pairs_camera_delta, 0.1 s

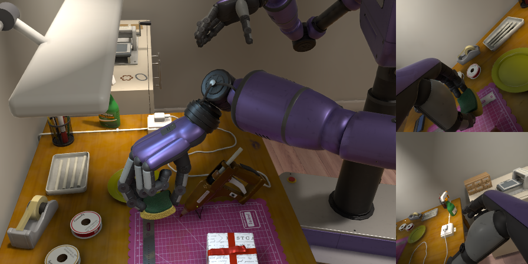R 101 -370 1534, -19 91 -37, -97 -11 23, 168, tips 26 -18 216, 37 182 218, 7 183 219, -22 184 213, -49 181 180. L -109 174 1027, -6 93 36, 97 -3 24, 66, tips 26 -34 218, 42 -127 220, 11 -124 219, -17 -71 113, -37 -69 103. Camera 841, 2 -82 -57

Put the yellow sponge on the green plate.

R: position x=+1 y=+0 z=+0 rotation rx=+0.0 ry=-0.1 rz=+0.0 | L: position x=+0 y=+0 z=+0 rotation rx=+0.1 ry=-0.2 rz=+0.6 grip=-15 thumb thumb_x=+0 thumb_y=-5 thumb_z=+0 index index_x=+0 index_y=+3 index_z=+0 middle middle_x=+0 middle_y=+3 middle_z=+0 ring ring_x=+0 ring_y=+0 ring_z=-1 little little_x=+1 little_y=+0 little_z=+0
